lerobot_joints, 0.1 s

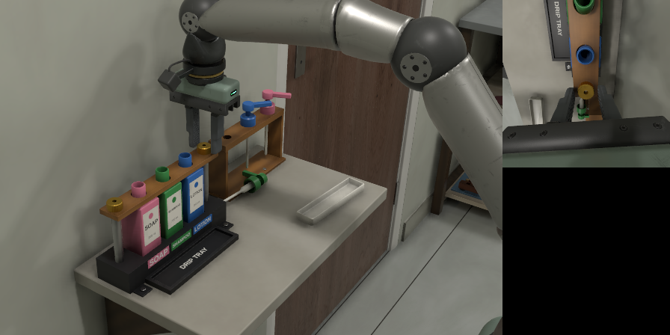R joints -11 32 -9 66 5 82 89, 632 61 154, 0 0 -100, 100 7 0, 34. Torso joints 380. Camera -46 937 742, 48 -72 -50, -83 -56 2
{"j1.pos": -11.0, "j2.pos": 32.3, "j3.pos": -8.6, "j4.pos": 66.2, "j5.pos": 4.6, "j6.pos": 81.8, "j7.pos": 89.1, "grip.pos": 31, "t1.pos": 380.3}

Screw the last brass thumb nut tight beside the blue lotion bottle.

{"j1.pos": -10.9, "j2.pos": 32.3, "j3.pos": -8.5, "j4.pos": 66.1, "j5.pos": 4.6, "j6.pos": 82.0, "j7.pos": 88.8, "grip.pos": 31, "t1.pos": 380.3}
